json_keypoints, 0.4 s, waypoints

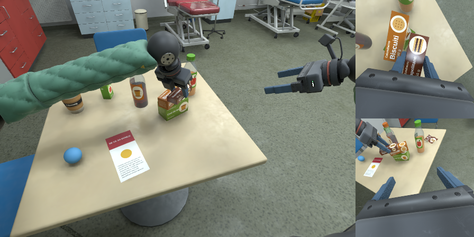R 524 -476 239, 72 46 -53, 54 -84 0, 110. L 673 -205 158, 27 -31 -91, -75 -66 0, 43. Camera 138 -30 548, 70 -22 -68, -30 -95 0
{"right": {"points": [438.0, -530.8, 302.3, 488.5, -421.2, 238.7, 559.0, -530.4, 239.3]}, "left": {"points": [641.2, -167.7, 267.9, 649.6, -226.0, 158.6, 697.2, -184.0, 158.3]}}

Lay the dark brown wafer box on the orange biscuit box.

{"right": {"points": [438.1, -530.6, 302.2, 488.8, -421.0, 238.5, 559.3, -530.2, 239.3]}, "left": {"points": [709.5, -159.3, 266.1, 717.9, -217.0, 157.0, 764.5, -178.7, 156.9]}}
